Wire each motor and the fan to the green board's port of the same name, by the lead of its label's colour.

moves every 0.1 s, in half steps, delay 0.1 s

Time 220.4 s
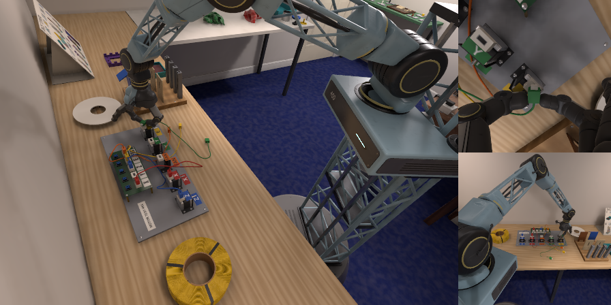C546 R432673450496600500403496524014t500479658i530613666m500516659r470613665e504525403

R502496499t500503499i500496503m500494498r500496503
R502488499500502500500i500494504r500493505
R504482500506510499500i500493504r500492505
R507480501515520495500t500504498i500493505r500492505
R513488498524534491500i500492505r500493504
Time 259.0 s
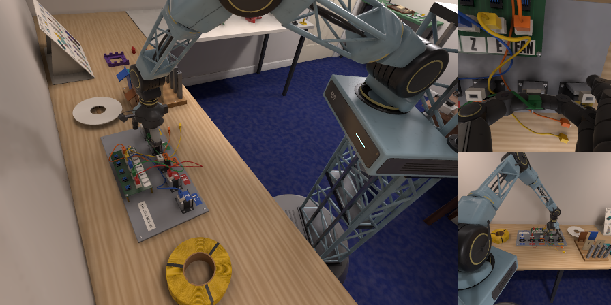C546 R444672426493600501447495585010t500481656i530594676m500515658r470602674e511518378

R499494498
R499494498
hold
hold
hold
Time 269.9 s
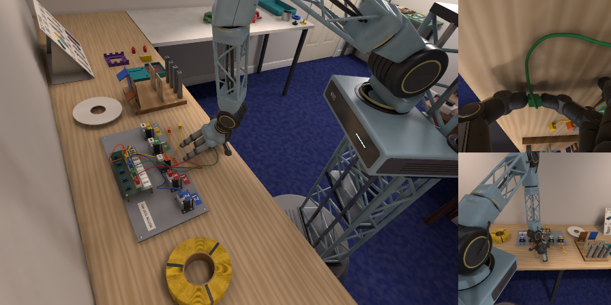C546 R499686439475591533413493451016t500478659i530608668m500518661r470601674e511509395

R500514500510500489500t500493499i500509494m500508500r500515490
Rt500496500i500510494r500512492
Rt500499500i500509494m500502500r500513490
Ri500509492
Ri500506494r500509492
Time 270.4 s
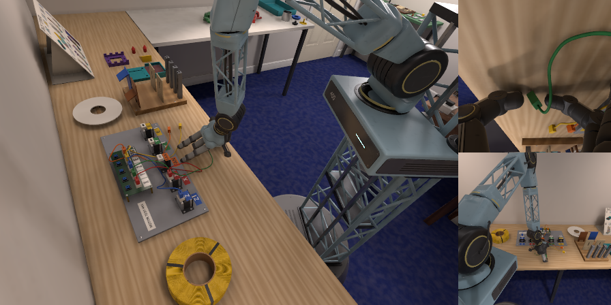C546 R499687439477591534413496451031t500471658i530623659m500526660r470615666e511511391

Ri500503497r500505495
Ri500503497r500504496
hold
hold
R499500498
R499494498
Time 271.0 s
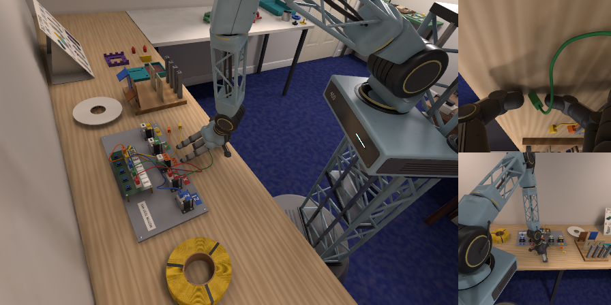C546 R499687439477591535413497451030t500472658i530625657m500526660r470620661e511511389

R497486499501500493500
R497476499494500492500i500502497
R498470501483500488500i500505494
R502468504475502485500i500505495
R501468506472502482500i500504496
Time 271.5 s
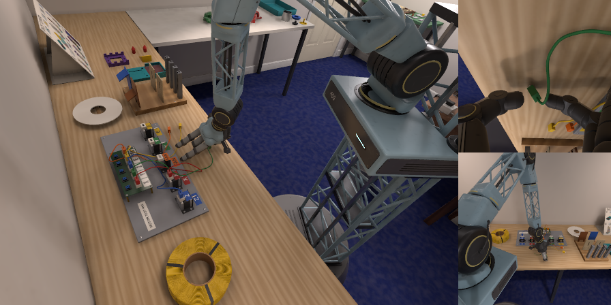C546 R499683438482594531413500450030t500472658i530623658m500526660r470620661e514505393

R499470503471500481500i500503497
R498472501469500481500i500502499
R499474503473502484500
R498478505477502489500i500500499
R498486501483500492500
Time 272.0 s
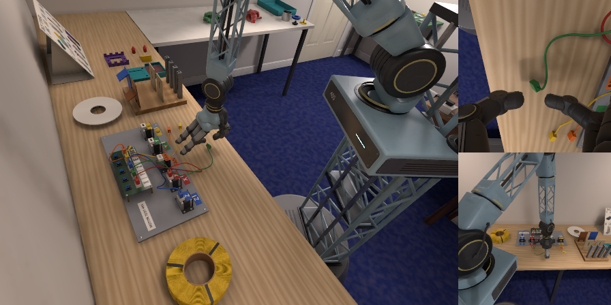C546 R499676438496600507413501451030t500472658i530625657m500526660r470620661e520493421

hold
R500498500
Ri500500501
hold
Ri500500501
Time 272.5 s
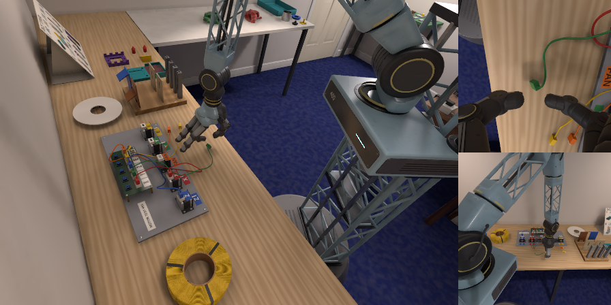C546 R500674438500600500413500450030t500472658i530625656m500526660r470620661e523491430

hold
R499502498
R499502498i500501499
hold
hold
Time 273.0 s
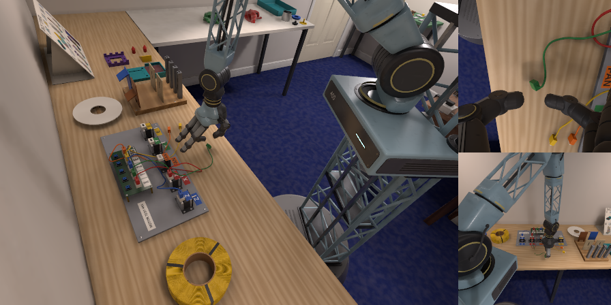C546 R499674438500600500413500451030t500472658i530623658m500526660r470620661e523492430

R500500500500498500500
R499498498497488499500
R498498496497476499500
R498498496495458498500
R497498495492440497500
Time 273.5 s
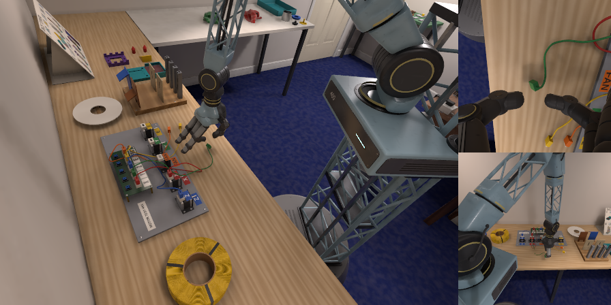C546 R499674438500600499418500443030t500472658i530623658m500526660r470620661e523491432

R496496495492432497500
R496496495492430497500
R495496494493430494500e503506525
R496498495494430492500e498508519
R495500494494432487500
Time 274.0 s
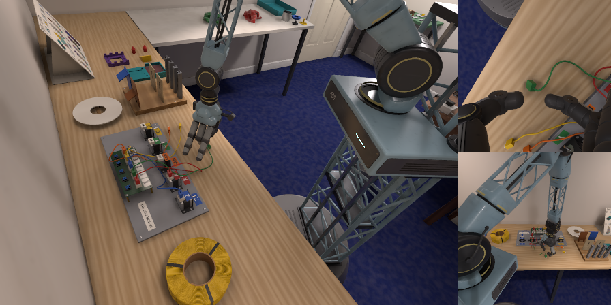C546 R498673436506600494464497407030t500472658i530623658m500526660r470620661e525492440

R496502495497432484500
R496506495500432480500
R496506495502434477500e474528468
R495508494507434477500
R494508492509434478500
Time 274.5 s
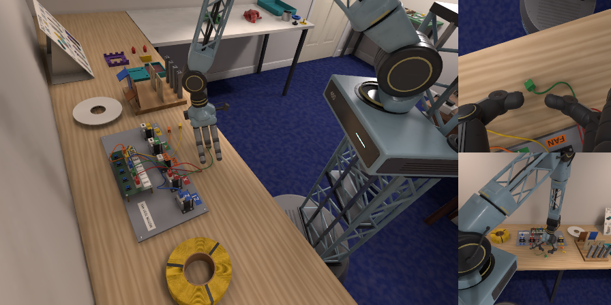C546 R498674435525597502530494405030t500472658i530623658m500526660r470620661e519499437

R494508492512434479500
R496508495513436481500r500505496
R498506496513450485500
R498504496512466492500
R498502496507482497500
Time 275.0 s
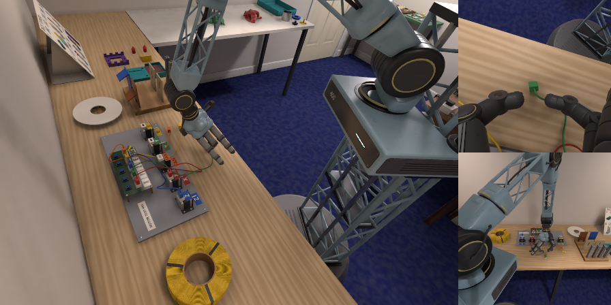C546 R497675434533591525572493431030t500472658i530623658m500526660r470623658e514504424

hold
R501500502
hold
hold
hold
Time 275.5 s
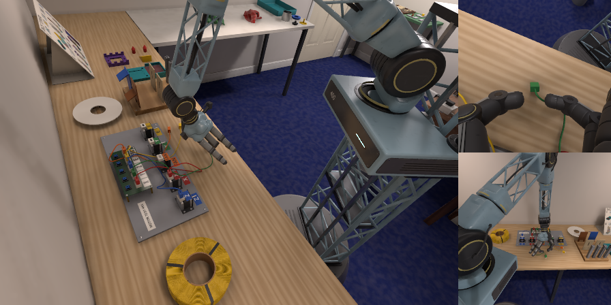C546 R497676434532590530577494436030t500472658i530623658m500526660r470625657e513505419

R503506501
R505516502500498500500
R511526504
R512532506501496502500
R512532507
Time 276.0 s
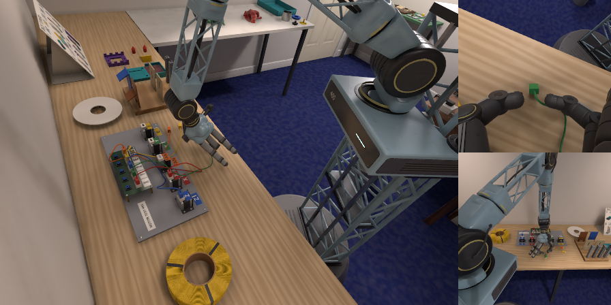C546 R498680435532590531578494437030t500472658i530623658m500526660r470625657e512507419

R510526506
R505518506
R504510503
R503504501
hold
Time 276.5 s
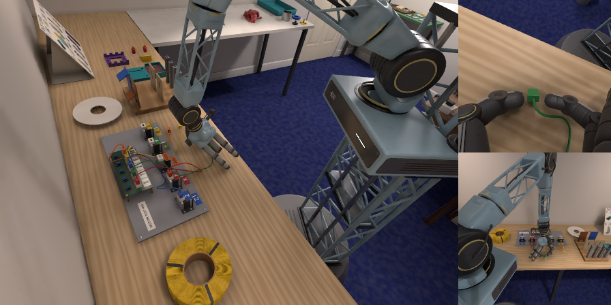C546 R500685436531590532578495438030t500472658i530623658m500526660r470625657e510511417

hold
hold
R500502500
R501504502
R502506504
R499506503
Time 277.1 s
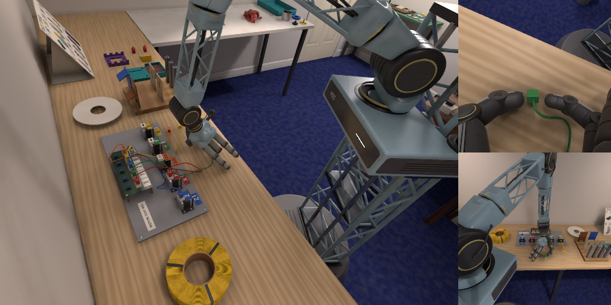C546 R500686436531590532578495438030t500472658i530623658m500526660r470625657e509512417

R501504502
hold
hold
hold
Rt500504500m500497500
Rt500505500m500495500
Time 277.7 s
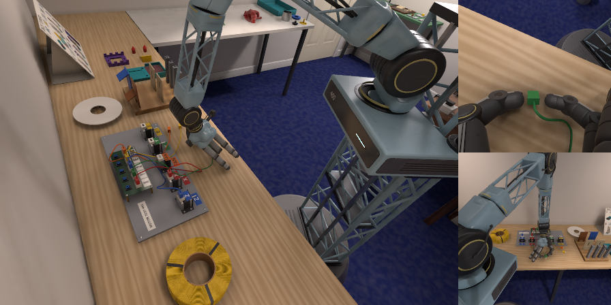C546 R500686437531590532578495438030t500472658i530623658m500526660r470625657e509512418

Rt500505500
Rt500504500m500495500
Rt500503500m500495500
Rt500503500m500495500
Rt500503500m500495500
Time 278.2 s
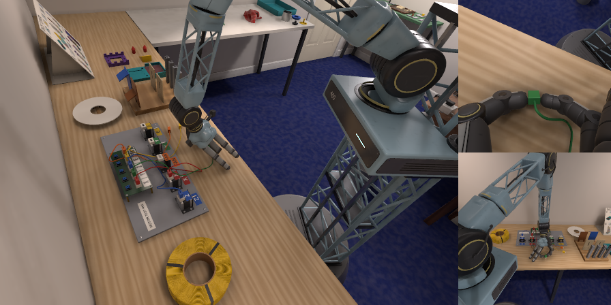C546 R500686437531590532578495438017t500478658i530623658m500518660r470625657e509512418

Rt500499500m500499500
Rt500502498i500500499m500496497r500498502
Rt500505497i500496503m500491495r500494505
Rt500508495i500493506m500488493r500493506
Rt500507496i500493506r500492506
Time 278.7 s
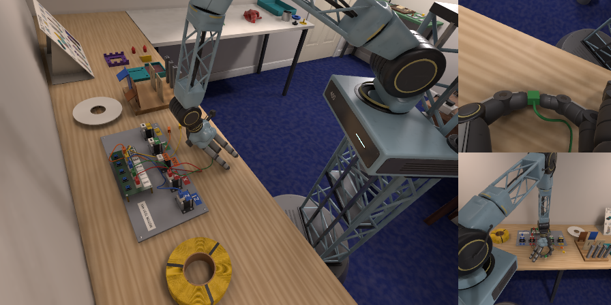C546 R500686437531590532578495438013t500479657i530618663m500515659r470622660e509512418

Rt500508497i500494504m500488495r500492506
Ri500495504r500492506
Ri500495503r500492506
Ri500494504r500492506
hold
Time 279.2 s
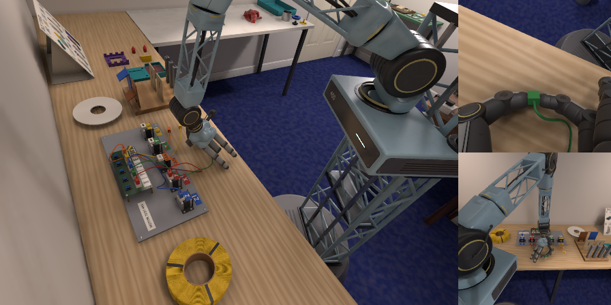C546 R500686437531590531578494438012t500479657i530609670m500515659r470616664e509512418

Ri500495503m500488494r500492505
hold
R498502501i500499501r500492505
Ri500499501r500492505
Ri500499500
Ri500503498r500492505
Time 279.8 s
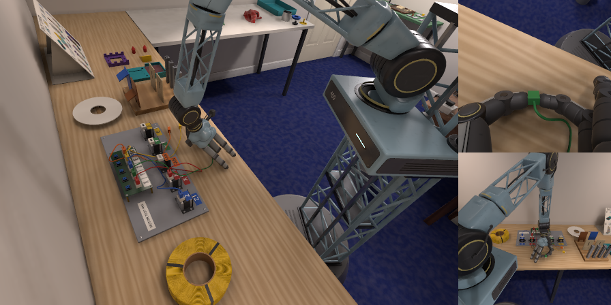C546 R500686437532590531578493438012t500479657i530604673m500515659r470614666e509512419

hold
Ri500499500r500492505
R498498501i500499501
R496490497
R488478494502502504500t500507497i500498501m500489495r500492505
